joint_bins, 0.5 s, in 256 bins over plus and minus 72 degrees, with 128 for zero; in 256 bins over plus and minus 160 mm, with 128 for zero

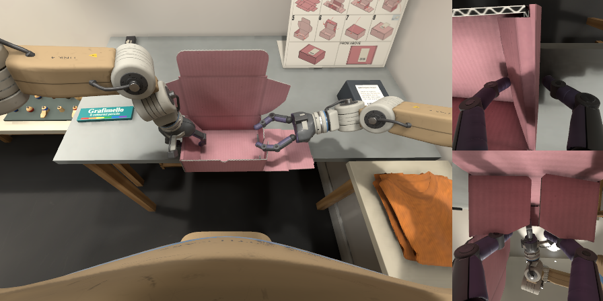R joints 65 40 -100 76 -14 43 -43, 419 -98 73, 0 93 -36, -100 -1 -1, 43, tips 0 -29 146, 0 31 146. L joints 84 17 -103 91 -64 -15 73, 418 110 26, 17 -15 -97, -1 99 -15, 43, tips 0 29 146, 0 -31 147. Torso joints 510. Base. Head 0 60. Camera 86 -2 563, 50 0 -87, 0 -100 0

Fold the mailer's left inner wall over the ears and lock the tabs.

128 128 128 128 128 128 128 96 128 128 128 128 128 128 128 127 128 127 128 128 128 77 128 128 128 128 130 127 128 128 128 128 128 128
